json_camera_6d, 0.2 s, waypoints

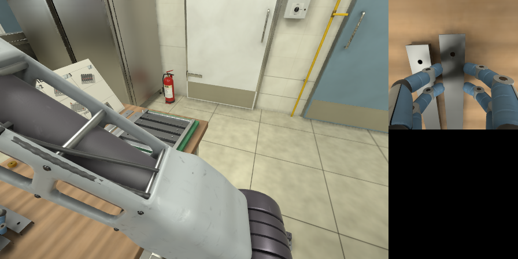R -545 281 460, 0 79 62, -35 58 -74, 30, tips 18 -23 146, 18 23 146, -18 23 146, -18 -23 146. Base. Camera 535, 0 -79 -62
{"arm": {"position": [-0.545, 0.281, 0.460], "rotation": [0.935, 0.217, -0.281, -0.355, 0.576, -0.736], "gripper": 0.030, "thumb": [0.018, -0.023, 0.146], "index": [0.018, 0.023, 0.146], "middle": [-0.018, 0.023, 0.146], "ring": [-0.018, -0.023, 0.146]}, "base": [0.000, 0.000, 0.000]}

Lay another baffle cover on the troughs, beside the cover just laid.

{"arm": {"position": [-0.537, 0.249, 0.443], "rotation": [0.935, 0.218, -0.280, -0.355, 0.576, -0.737], "gripper": 0.015, "thumb": [0.018, -0.008, 0.140], "index": [0.018, 0.002, 0.138], "middle": [-0.018, 0.001, 0.138], "ring": [-0.018, 0.000, 0.137]}, "base": [0.000, 0.000, 0.000]}
